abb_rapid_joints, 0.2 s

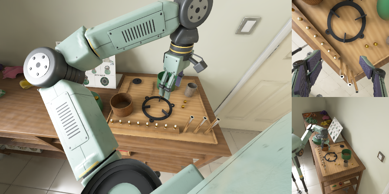R joints -15 114 58 113 54 106 53, 453 -275 234, 0 -1 -100, 30 -96 1, 82. Torso joints 606. Base. Head -28 46. Camera 227 -38 507, 61 -33 -72, -47 -88 0
MoveAbsJ [-15.4,114.1,58.1,113.3,54.2,105.8,52.6], vmax, fine, tool0;
g_MoveTo 81.7;
Set_torso [606.1];
Set_base [0.0,0.0,0.0];
Set_head [-28.0,46.0];

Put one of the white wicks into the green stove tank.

MoveAbsJ [-25.6,111.0,56.0,119.1,53.7,106.4,48.9], vmax, fine, tool0;
g_MoveTo 41.7;
Set_base [-0.2,0.0,0.0];
